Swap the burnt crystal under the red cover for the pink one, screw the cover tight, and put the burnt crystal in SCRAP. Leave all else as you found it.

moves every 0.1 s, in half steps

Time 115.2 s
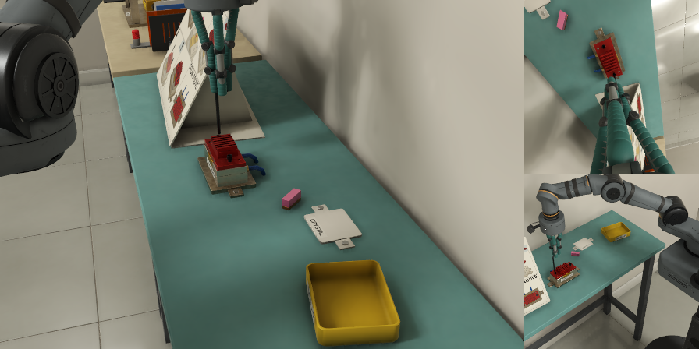C529 R479597505502600497416500446010e459519452

R484500492498600499500
R484502496500590500500e501510494
R487500500500570500500
R493500501500550500500
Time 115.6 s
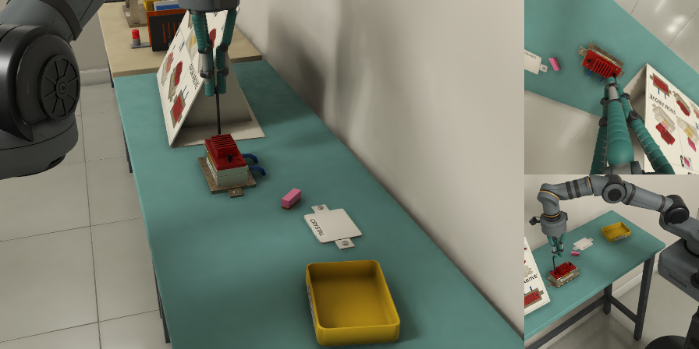C529 R476597505500600496400500504010e459521451

R496500500499526502500
hold
R500500500500500500500
hold
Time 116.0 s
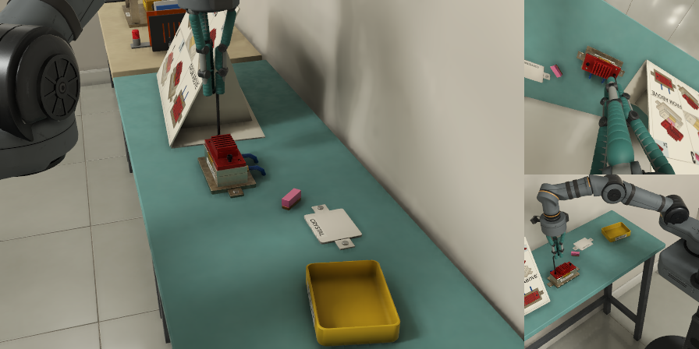C529 R475597505499600496401499511010e459521451

hold
R500506500
R500512500
hold
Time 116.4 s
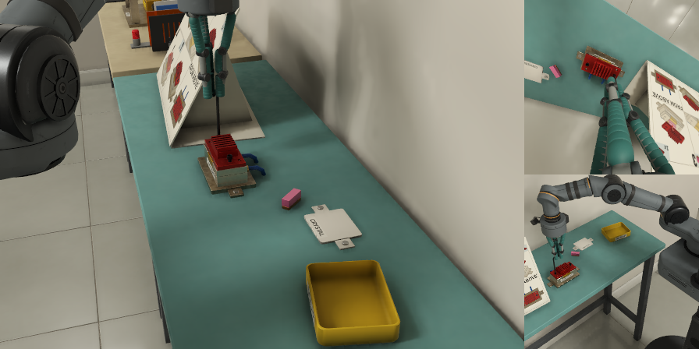C529 R475599505499600496401499511010e459522451

R500502500500502500500
R500500500
hold
R502500501500496500500
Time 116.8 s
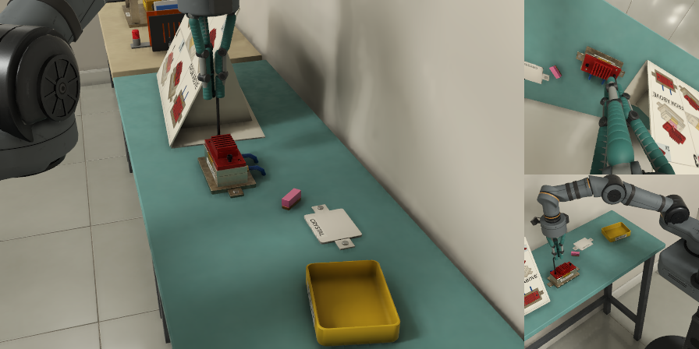C529 R475599505499600496401499511010e459522451

R504500500500476500500
R509502500500452500500
R513502500503428499500
R516502504502410501500
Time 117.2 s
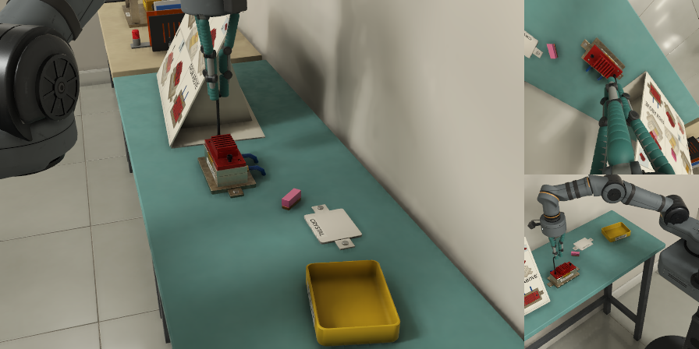C529 R478599505501600497405499469010e459521451

R516502508500400500500
R516502513500392500500
R514502516502388501500
R512502517502390501500
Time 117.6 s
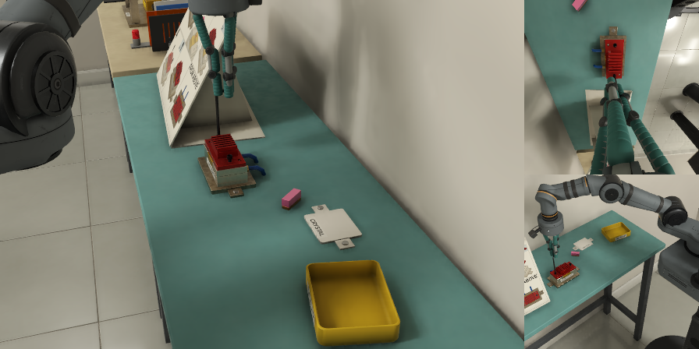C529 R481599507502600498457499410010e460520453

R508502520502390501500
R503502521502388501500
R498502521502388501500
R495502520500390500500
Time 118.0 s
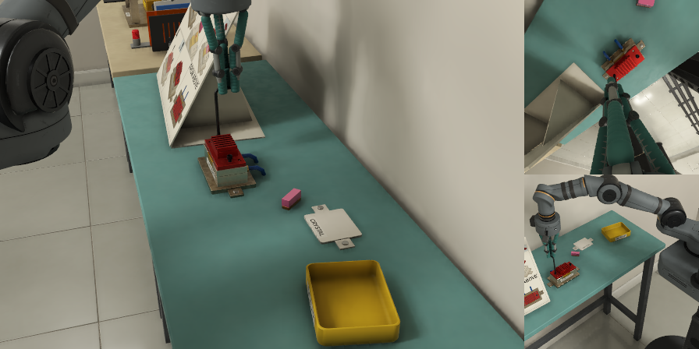C529 R482599511503600501539499408010e459521455

R491502518500388500500e496510509
R487502516500388500500
R485502513502388501500
R482502509501388503500
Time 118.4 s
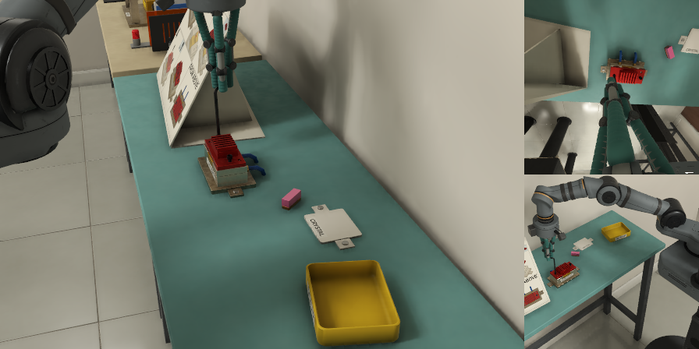C529 R479599515502600503595499468010e458521457

R481502506499390502500
R479502503500390500500
R479502496500390500500
R482502491499388502500
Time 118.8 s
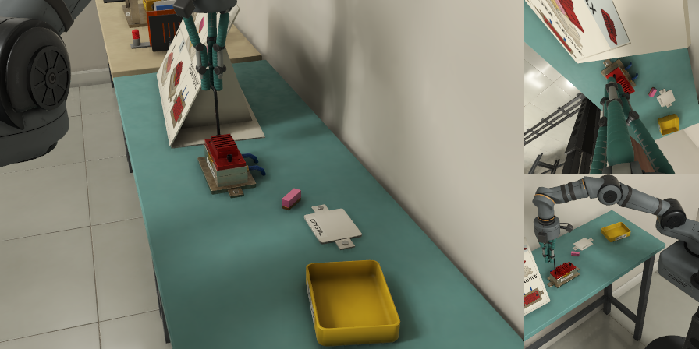C529 R474599515500600503587499549010e456519457

R486502488499388502500
R487502485499390502500
R491502482500390500500
R494502481498390499500
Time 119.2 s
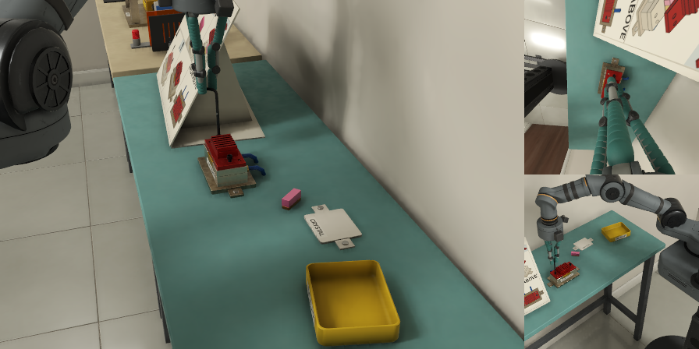C529 R471599511497600502521499598010e456517455

R498502481498398499500e502500492
R502502483498410499500
R504502487500428500500
R504502491500448500500
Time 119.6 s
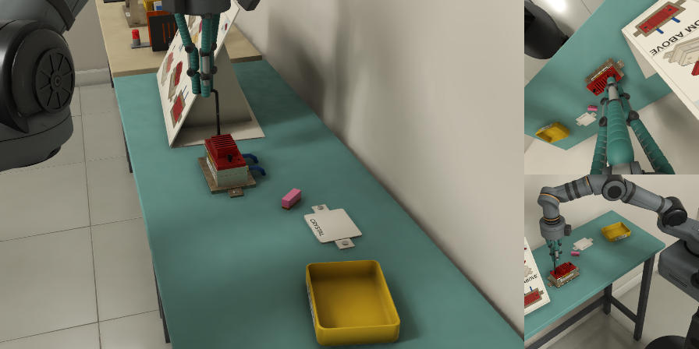C529 R471599508497600500460499592010e456516453

R504502497500474500500
hold
hold
R501494503500508500500
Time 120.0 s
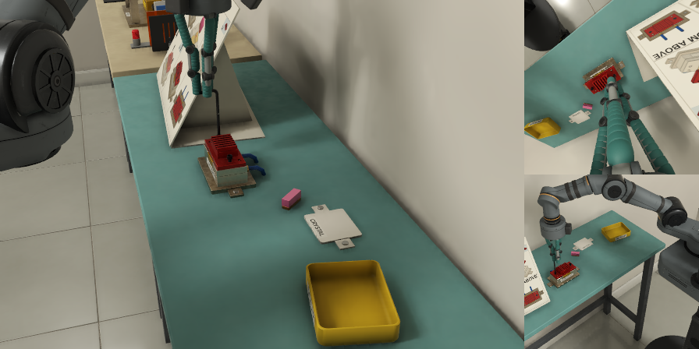C529 R471599508497600499454499589010e456516453

R502488505499518502500
R500488509499534502500
R497496510500550500500
R500500513499572497500
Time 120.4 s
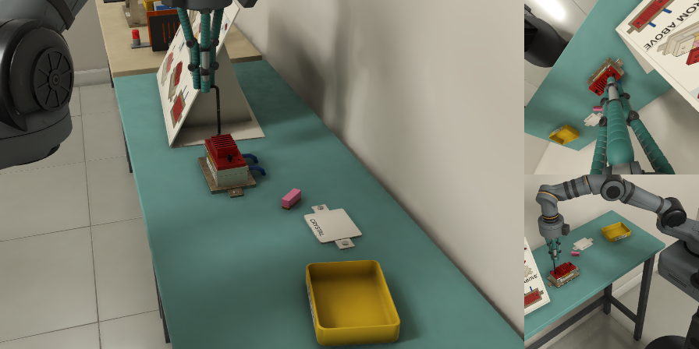C529 R472597510496600500484499599010e456516454

R501500516500588500500
R504500518500600500500
R509500518500606500500
R511500514500608500500
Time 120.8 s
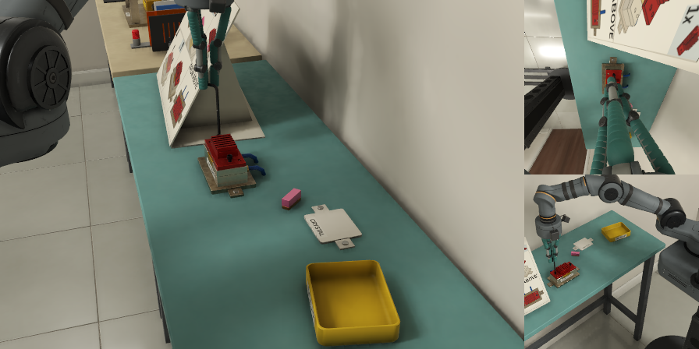C529 R473597513497600502557500582010e456517456

R513500513501610498500e504514504
R517500511501608498500
R520500505500610500500
R519500503500610500500
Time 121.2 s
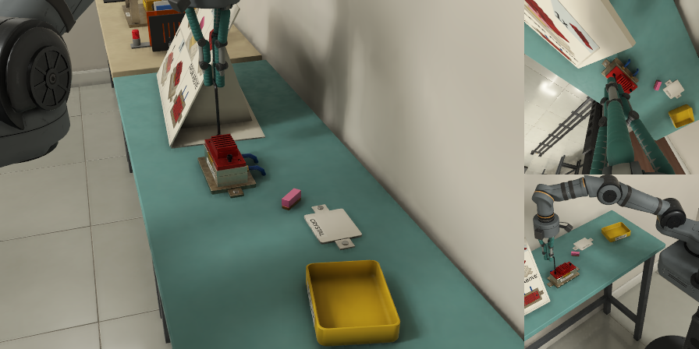C529 R477597515500600504599500513010e457520457

R518500500500608500500
R519500494501608498500
R519500489499610497500
R515498487500610500500
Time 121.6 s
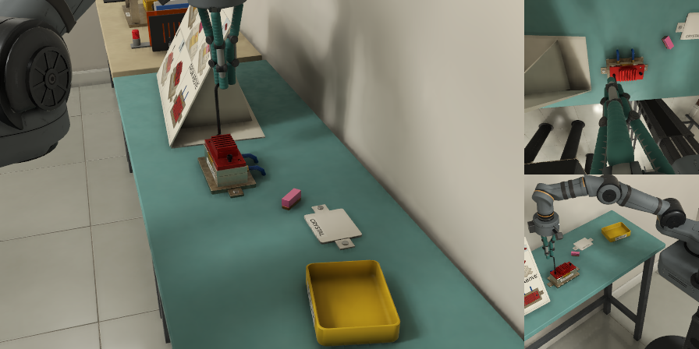C529 R480597514503600503577499436010e458520456

R510500485500610500500e507504495
R507500481498610499500e505506494
R504500479500608500500
R500500482500610500500
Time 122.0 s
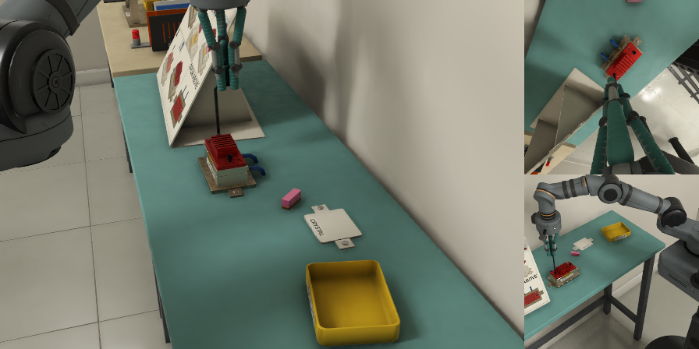C529 R482597510504600500504500400010e459520454

R496500480498610499500
R491500482498610499500
R488500483498610499500
R487498487500610500500e502502492
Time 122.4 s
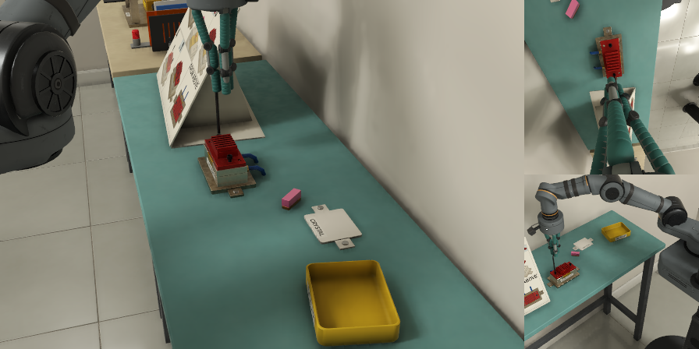C529 R480597506502600497429499430010e459519453

R485500490500608500500e502506492
R483500494498600499500e497504496
R484500496498588499500e497506496
R487500500500568500500e499502497
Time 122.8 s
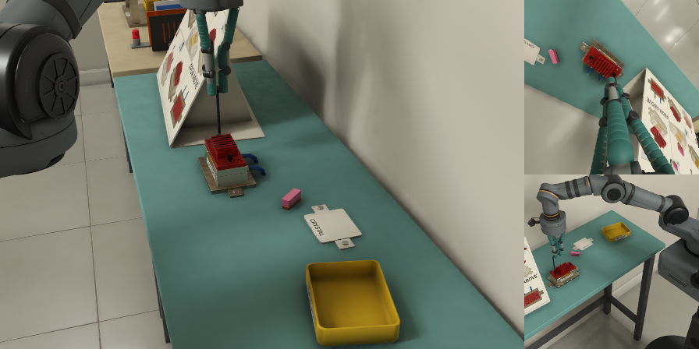C529 R476597505500600496400500493010e459520451

R491500500500550500500e499502497
R496500500500528500500
hold
hold
hold
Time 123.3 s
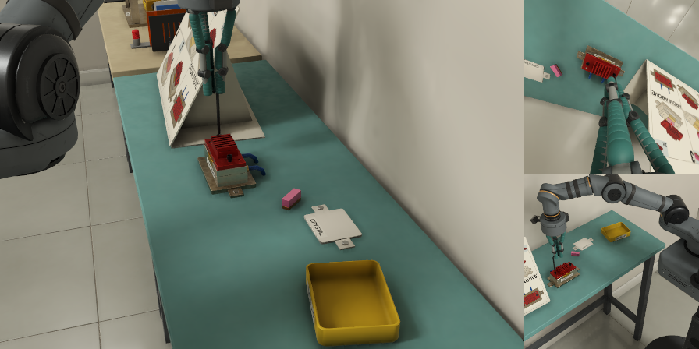C529 R476597505499600496401499511010e459521451

R500506500500500500500
R500512500
hold
hold
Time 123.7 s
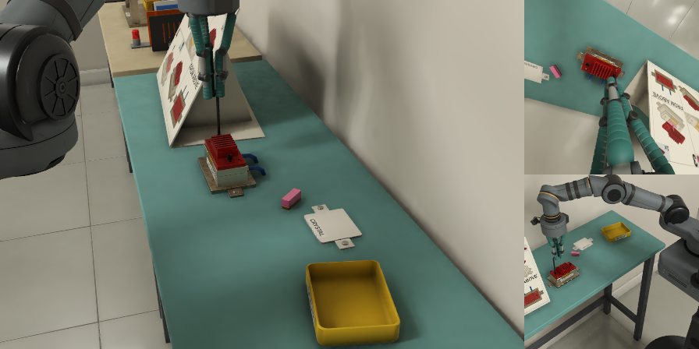C529 R475599505499600496401499511010e459521451

hold
R500500500
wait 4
R504500500500478500500
R509502500500454500500
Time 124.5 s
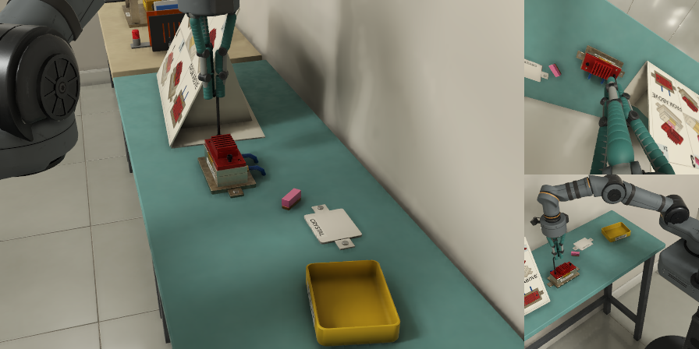C529 R476599505499600496400499505010e459521451

R513502500500434500500
R514502503502418501500
R517502506502406501500
R515502510502400501500
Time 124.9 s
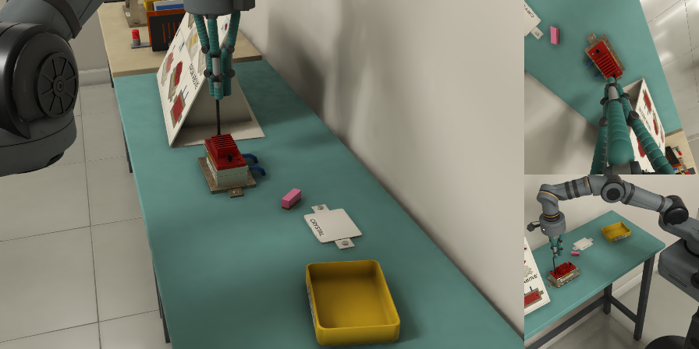C529 R479599505501600497415499448010e460520452

R513502513503396499500
R513502515503396499500
R509502518500396500500
R504502520500398500500
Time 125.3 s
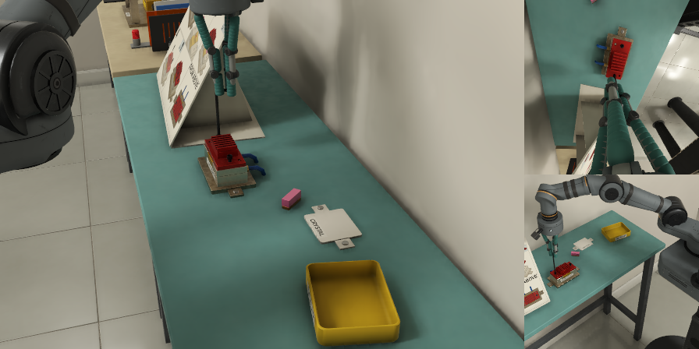C529 R482599508503600499477500403010e460520454

R501502521500398500500
R497502519501398503500
R496502516501406503500e501510507
R493502514500416500500e497512505
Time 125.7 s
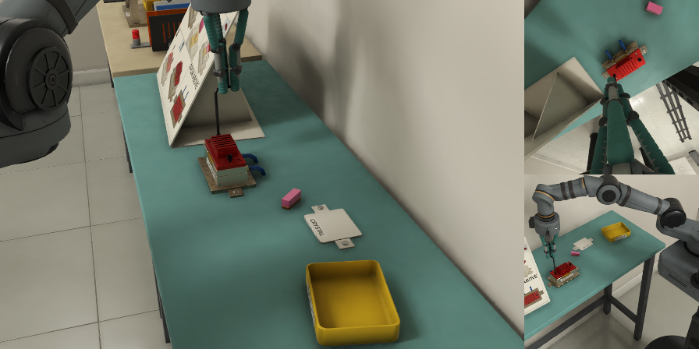C529 R481599512503600501549500413010e459521456

R493502510500434500500e496504504
R495502506500454500500
R498502504500476500500
R499502502500492500500
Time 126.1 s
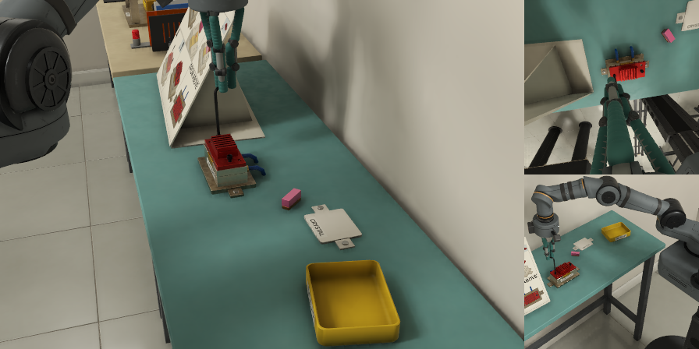C529 R480599514502600502578499437010e458522457

hold
hold
R501494498
R499488497503500499500
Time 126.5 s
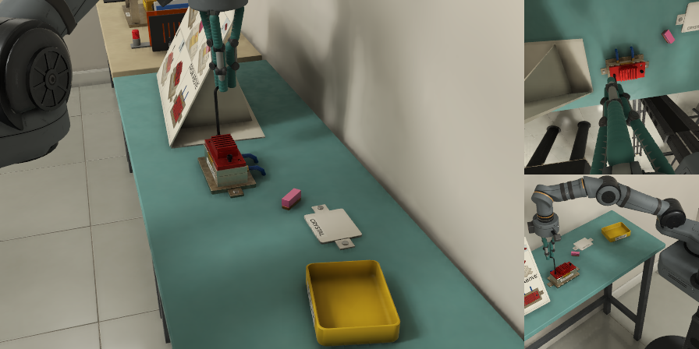C529 R480598514503600502578499437010e458521457

R499488497
hold
hold
hold
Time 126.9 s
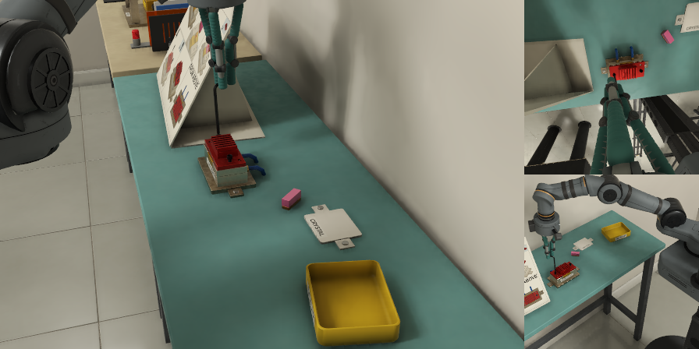C529 R480597513503600503578500437010e458520455

hold
R502472496
R500448487
R501456449499498502500
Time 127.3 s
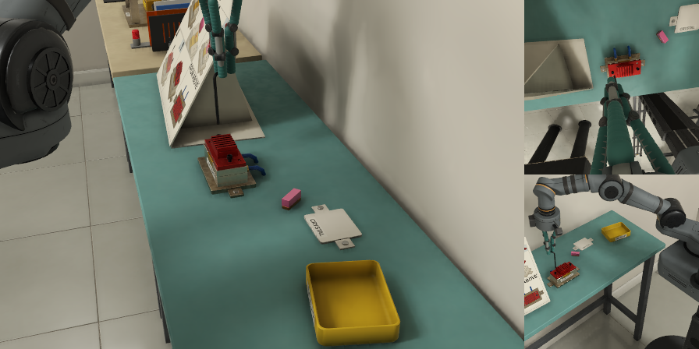C529 R480590511503600503578500438010e458517454

R502480407496496503500
R506498385496496503500
R503508383498496504500
R499514386498496504500
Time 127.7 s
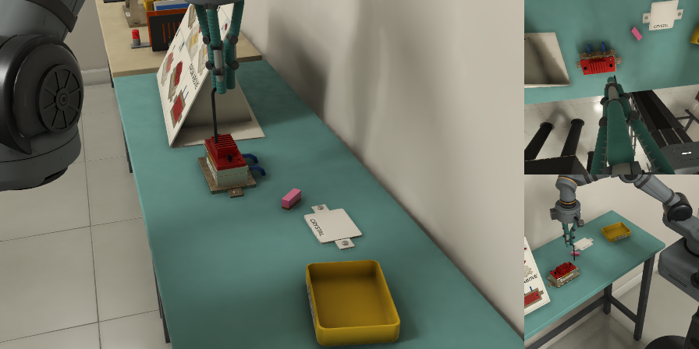C529 R481591487502600503580500440010e460504434

R499514386496496503500
R503514383496496503500e505472411
R505520388496496503500
R503546410496496503500
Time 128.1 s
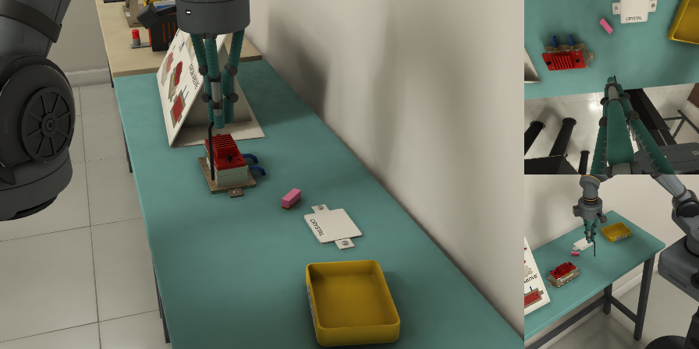C529 R482595462501600502582500443010e461497414

R502570438496496503500
R506578465
R516568481
R527548482
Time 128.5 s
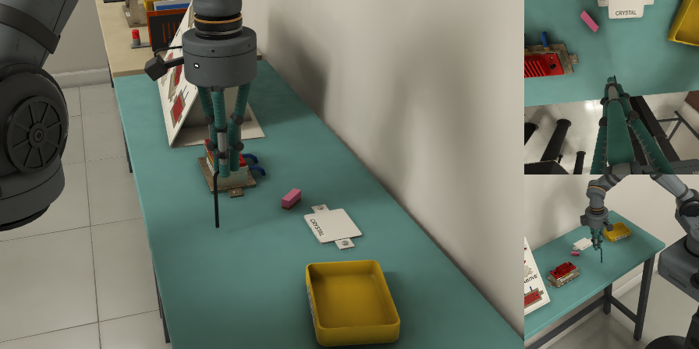C529 R484611455500600500583500444010e464501412

R533530479
R535518475
R536514473
R539520471
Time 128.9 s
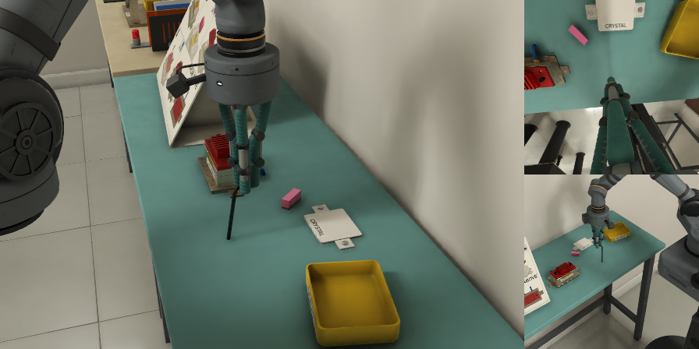C529 R492614450500600501583501444010e469503410

R542526470
R539536471
R540540473
R538542477
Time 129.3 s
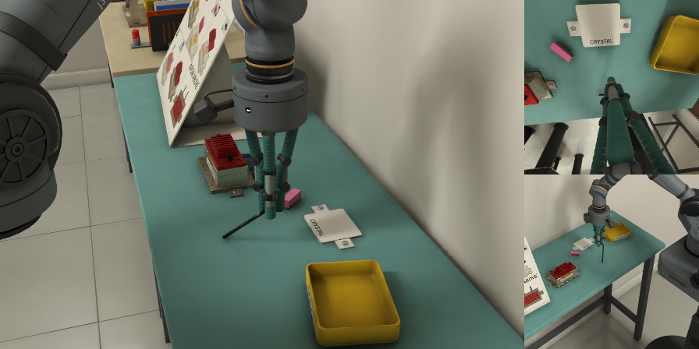C529 R501622444500600500583500444010e475507408

R533548479
R524550483
R520548487
R511538492
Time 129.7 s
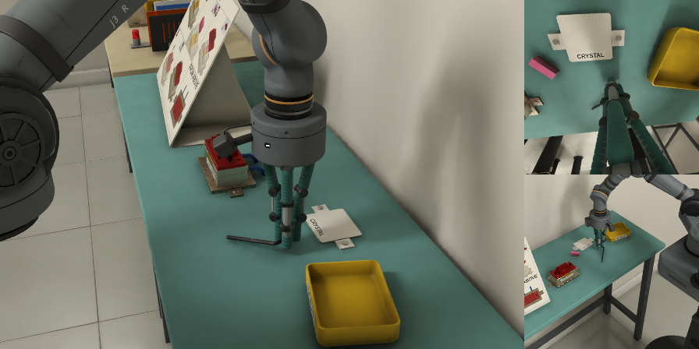C529 R506632440499600500583501444010e481514409

R504526496
R501512498
hold
hold
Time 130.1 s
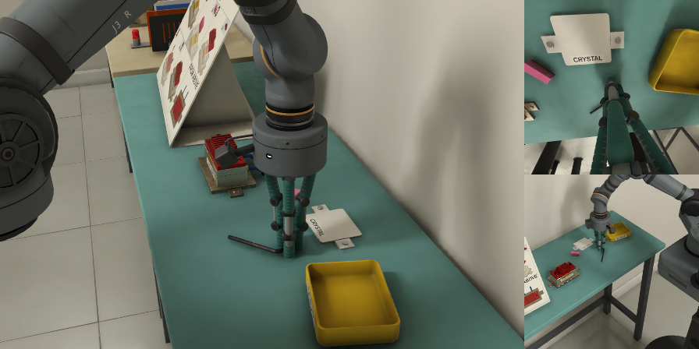C529 R507635440500600500583500444010e482517409

R500500500500500500515
hold
hold
hold
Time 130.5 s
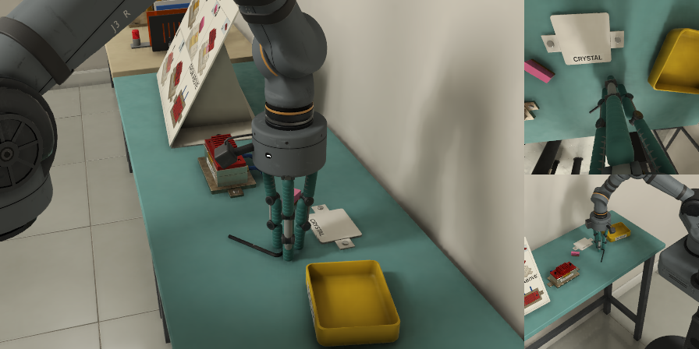C529 R507634440500600500583500444024e482516409

hold
hold
hold
R500484500
R499466502500502500500
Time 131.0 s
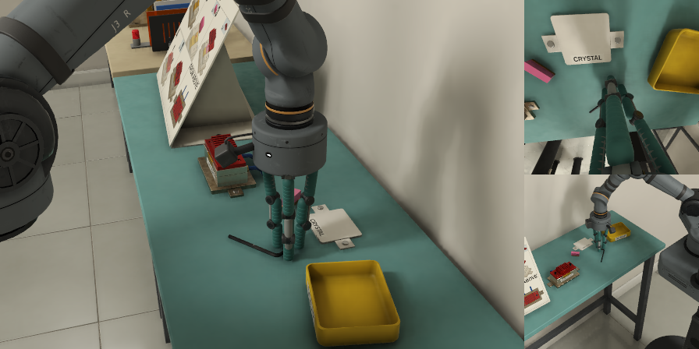C529 R507633440500600500583500444025e482515409

R496454507500514500500
R492452516500532500500
R480460544498558499500e477488515
R466470572498582499500
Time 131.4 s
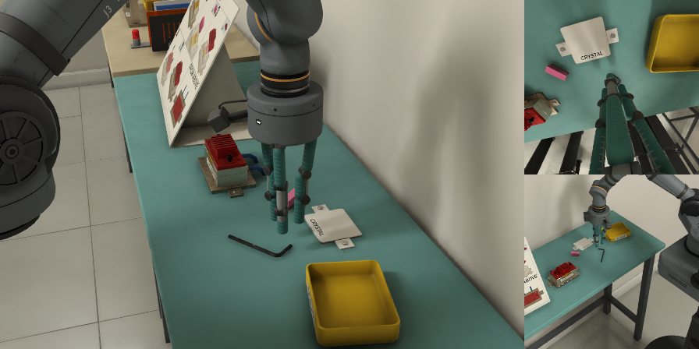C529 R505623444500600500566500425025e478510409

R456474588498594499500
R454476591500596500500
R456478592500596500500
R457478590500596500500
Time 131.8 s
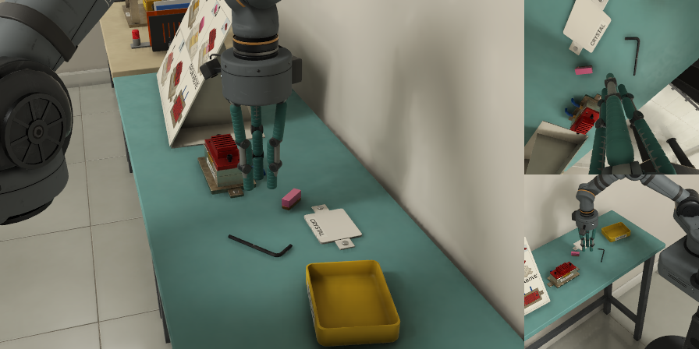C529 R495618464500600500501500400025e472511421

R456478592500596500500
R456480588501594498500
R461486577501586498500
R470496559501572498500
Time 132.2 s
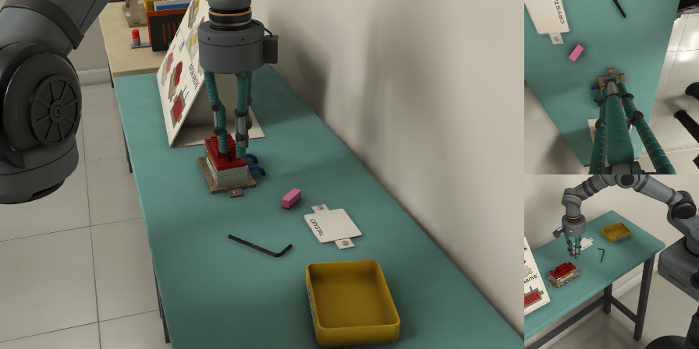C529 R485614483500600500436500423025e466513434

R485514535500546500500
R496524513500520500500
R499518502
R500506500503500499500
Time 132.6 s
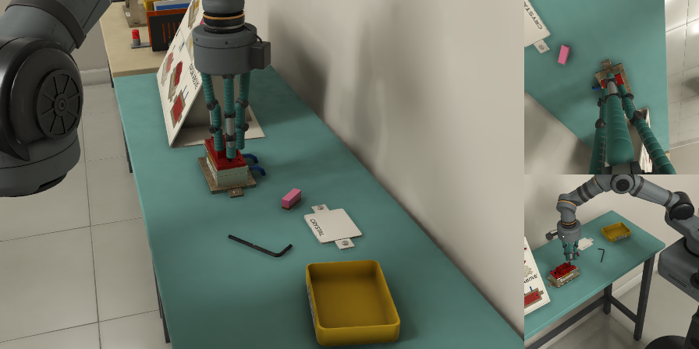C529 R483617487500600499421499439025e465517439

hold
hold
R500500500500500500500
hold
hold
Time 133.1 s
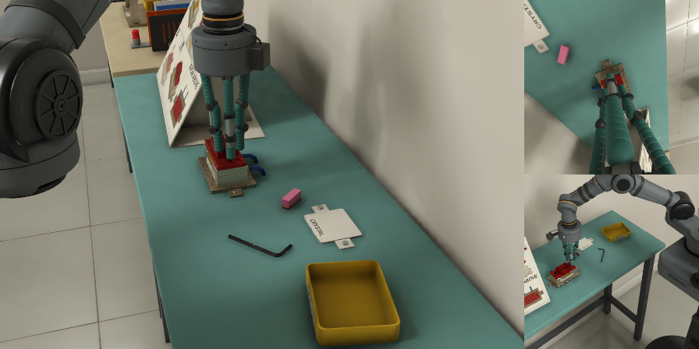C529 R483617487500600500421500439025e465517438

R500510500
R500520500
R500524500
R500520500
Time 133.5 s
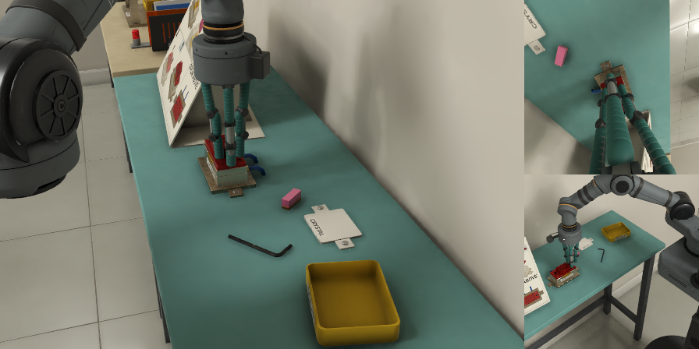C529 R483621487500600500421500439025e465518439

R500512500
hold
hold
R500500500500500500475
hold
